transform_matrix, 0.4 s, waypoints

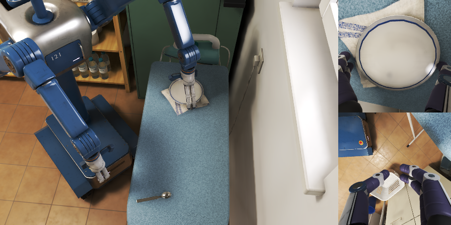R 616 -154 932, 0 0 -100, 100 0 0, 20, tips 0 -19 145, 12 18 146, -12 18 147. L 513 371 894, 1 -1 -100, -89 46 -1, 126, tips 0 92 134, 12 -90 136, -12 -90 136. Camera 1171 -270 2063, -44 36 -82, 64 77 0
right matrix: 0.001 1.000 0.000 0.616 1.000 -0.001 0.000 -0.154 0.000 0.000 -1.000 0.932; gripper: 0.020; thumb: 0.000 -0.019 0.145; index: 0.012 0.018 0.146; middle: -0.012 0.018 0.147
left matrix: -0.459 -0.889 0.006 0.513 -0.889 0.459 -0.006 0.371 0.003 -0.008 -1.000 0.894; gripper: 0.126; thumb: 0.000 0.092 0.134; index: 0.012 -0.090 0.136; middle: -0.012 -0.090 0.136

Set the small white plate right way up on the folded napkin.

right matrix: 0.002 1.000 0.000 0.615 1.000 -0.002 0.000 -0.154 0.000 0.000 -1.000 0.932; gripper: 0.021; thumb: 0.000 -0.020 0.145; middle: -0.012 0.018 0.146
left matrix: -0.460 -0.888 0.009 0.532 -0.888 0.460 -0.006 0.361 0.001 -0.011 -1.000 0.894; thumb: 0.000 0.091 0.135
